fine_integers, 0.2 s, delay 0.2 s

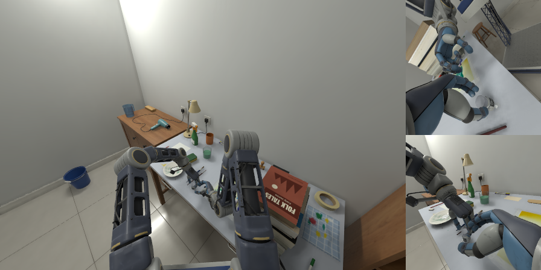R 630 0 105, 33 78 -53, 93 -38 2, 36, tips 12 15 105, 20 63 105, 5 64 105, -8 34 55. L 702 31 52, 0 0 -100, 54 84 0, 34, tips 13 -16 104, 20 -63 105, 5 -62 105, -9 -34 55. Camera 151 -4 794, 83 -4 -56, -5 -100 0
62998,-45,10451,-19587,-13311,-10953,3604,1230,1491,10452,1976,6324,10526,514,6386,10530,-841,3364,5535,70159,3077,5171,-8847,-30107,-57,3373,1257,-1595,10434,1984,-6259,10503,501,-6199,10495,-877,-3417,5526

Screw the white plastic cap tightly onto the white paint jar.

64553,182,3516,-19165,-12512,-11678,3570,1222,1527,10476,1972,6332,10557,511,6403,10534,-842,3358,5463,70170,2959,5145,-4181,-31135,-102,3395,1242,-1609,10434,1979,-6240,10500,498,-6192,10498,-876,-3417,5537
